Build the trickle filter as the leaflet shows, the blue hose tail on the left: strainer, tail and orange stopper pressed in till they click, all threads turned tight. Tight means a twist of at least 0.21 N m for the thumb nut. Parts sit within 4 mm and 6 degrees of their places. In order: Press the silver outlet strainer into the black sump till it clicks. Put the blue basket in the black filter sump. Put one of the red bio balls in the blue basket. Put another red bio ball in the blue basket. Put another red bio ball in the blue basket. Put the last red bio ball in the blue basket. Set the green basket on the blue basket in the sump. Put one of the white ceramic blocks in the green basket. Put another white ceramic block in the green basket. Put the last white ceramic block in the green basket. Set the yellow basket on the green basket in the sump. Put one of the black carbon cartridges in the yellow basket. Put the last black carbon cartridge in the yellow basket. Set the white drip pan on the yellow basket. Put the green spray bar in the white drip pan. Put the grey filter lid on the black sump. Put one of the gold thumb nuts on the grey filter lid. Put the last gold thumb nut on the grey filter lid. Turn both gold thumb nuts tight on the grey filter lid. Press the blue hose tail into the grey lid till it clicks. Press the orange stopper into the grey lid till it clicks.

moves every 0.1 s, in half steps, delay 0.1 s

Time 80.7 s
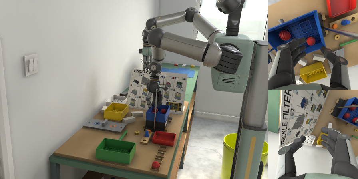C517 R530600724500600500517500402044t500468645i523530647m500530647r477530647e603508726 L540641646500599488436490424042t500531645i523472647m500471647r477472646e537535591

L438440436504490502500e479462428
L446458424504490502500e479470419
L457472409503488499500e479480408
L475490402503490499500e481492404
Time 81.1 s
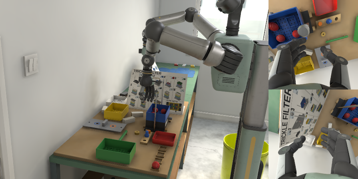C517 R530600723500600500517500402044t500468645i523530647m500530647r477530647e603508726 L527629632500600491443492418042t500530645i523472647m500471647r477472646e532526574

L492504398502490501500e485500404
L503516394502490501500e489506401
L511524394502490501500e493512401
L516526398502492501500e499516408
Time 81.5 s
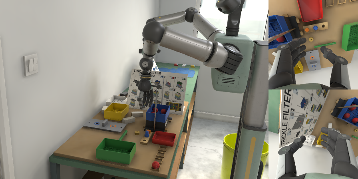C517 R530600723500600500517500402044t500468645i523530647m500530647r477530647e603508726 L525631610500600493449494414042t500530645i523472647m500471647r477472646e529525552

L517528396502492501500e505518404
L516528398503490499500e511520404
L517528396503490499500e518520399
L516526398502492501500e525520404
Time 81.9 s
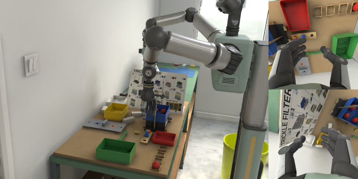C517 R530600723500600500517500402044t500468645i523530647m500530647r477530647e603508726 L529638585500600495456496410042t500530645i523472647m500471647r477472646e531530525

L515526400502492501500e531536398
L517528396502490501500e542550389
L517528396503490499500
L516528398503492499500
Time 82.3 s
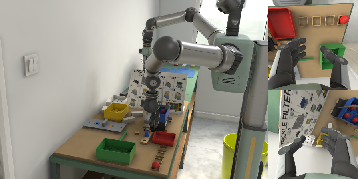C517 R530600723500600500517500402044t500468645i523530647m500530647r477530647e603508726 L532644566500600497461497408042t500530645i523472647m500471647r477472646e538536507

L516526402502492501500e571548407
L517528401500492500500
L518530399502492501500
L516534404502492501500
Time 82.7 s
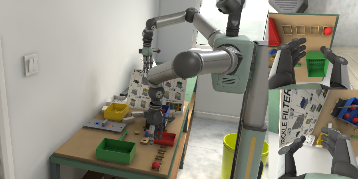C517 R530600723500600500517500402044t500468645i523530647m500530647r477530647e603509726 L535651542500600499468500405042t500530645i523472647m500471647r477472646e560548480

L513542414502492501500
L511546435500494500500
Re494502499 L506540470e515520491
L502526495
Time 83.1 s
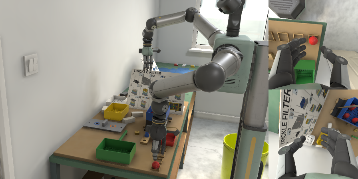C517 R530600723500600500517500402044t500468645i523530647m500530647r477530647e603509726 L537660528501600500472501404042t500530645i523472647m500471647r477472646e571554473

L502512501
hold
hold
hold
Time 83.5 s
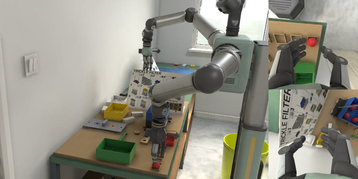C517 R530600723500600500517500402044t500468645i523530647m500530647r477530647e603509727 L537662528500600500471500404042t500530645i523472647m500471647r477472646e571555473

hold
hold
L502498505
hold
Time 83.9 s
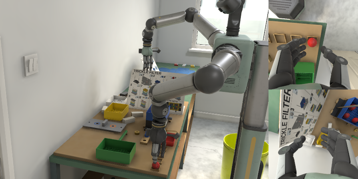C517 R530600723500600500517500402044t500468645i523530647m500530647r477530647e603509727 L537662528500600500472500404042t500530645i523472647m500471647r477472646e571555473

hold
hold
L501510498t500503500i500496500m500497499r500496500
L501522498498500499500t500504500i500495500m500496499r500495500
